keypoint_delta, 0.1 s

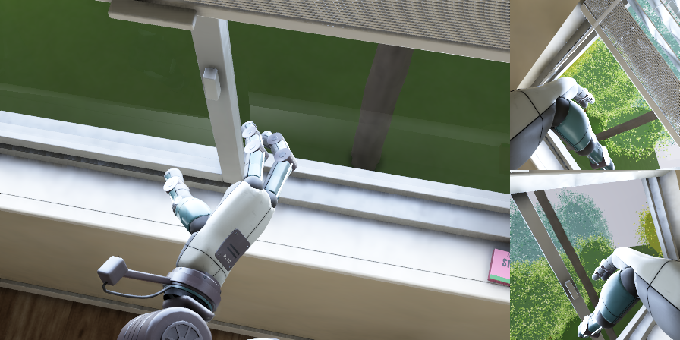R -77 851 353, -20 47 86, 89 -27 36, 98, tips 21 -5 153, 31 107 157, 6 121 155. L -588 686 361, 87 22 43, 48 -21 -85, 119, tips 21 14 152, 30 -130 154, 6 -130 154. Camera 2358, -3 93 37, 100 4 0

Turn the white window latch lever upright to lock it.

R511494474499521484503508500t500500500i499513497m500500500 L499500501500501501499501501
